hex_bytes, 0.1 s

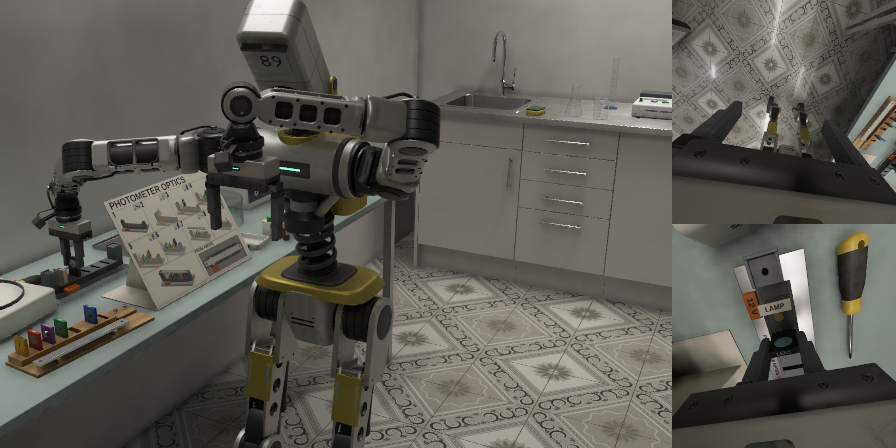R -700 765 1954, 0 100 0, -88 0 48, 35. L -151 424 1240, 0 100 0, -89 0 46, 110. Base. Camera 1639, 0 32 95, 100 0 0

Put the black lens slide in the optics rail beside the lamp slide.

7FE806820800800800C5C800800800800800800000800800800
